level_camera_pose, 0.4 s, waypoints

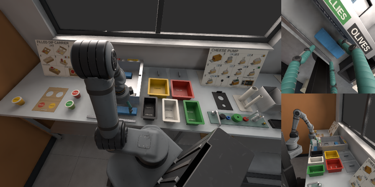R -111 660 398, 0 100 6, 11 -6 99, 95. Base. Head -42 52. Camera 740, 0 78 62, 100 0 0
R472665349500600506511494599095 B500500500 E500500

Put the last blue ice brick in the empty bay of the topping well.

R470678350500600506511494599095 E499500
